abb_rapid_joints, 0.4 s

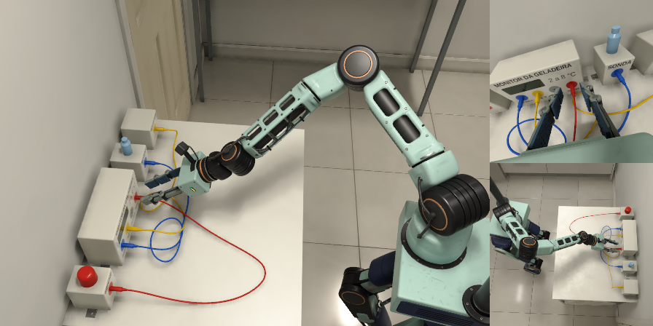R joints -134 -65 -122 104 -148 27 -82, 746 1 86, 81 15 -57, 18 -98 0, 43. Torso joints 361. Base. Camera 295 728 1184, 17 -62 -77, -96 -27 1
MoveAbsJ [-133.7,-65.1,-121.5,103.5,-148.1,27.4,-81.6], vmax, fine, tool0;
g_MoveTo 42.8;
Set_torso [361.2];
Set_base [0.0,0.0,0.0];

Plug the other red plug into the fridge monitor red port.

MoveAbsJ [-126.5,-56.7,-117.1,113.4,-145.2,27.3,-80.3], vmax, fine, tool0;
g_MoveTo 96.8;
Set_base [0.2,0.0,0.0];
